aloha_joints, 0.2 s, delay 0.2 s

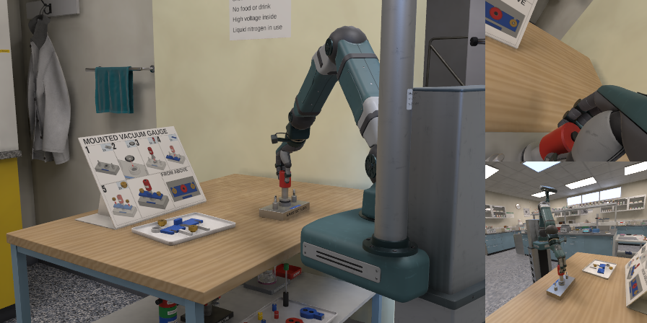R joints 24 39 89 14 -1, 670 -257 121, 2 -2 -100, 92 -39 3, 34, tips 16 23 124, 21 71 125, 4 72 125. Torso joints 609. Base. Camera -584 890 455, 78 -61 -16, -62 -79 -1
[0.421, 0.673, 1.558, 0.240, -0.024, 0.35, 0.016, 0.023, 0.124, 0.021, 0.071, 0.125, 0.004, 0.072, 0.125, 0.609, 0.000, 0.000, 0.000]

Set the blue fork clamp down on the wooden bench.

[0.420, 0.676, 1.559, 0.238, -0.024, 0.55, 0.016, 0.014, 0.124, 0.021, 0.080, 0.125, 0.004, 0.081, 0.125, 0.609, 0.000, 0.000, 0.000]
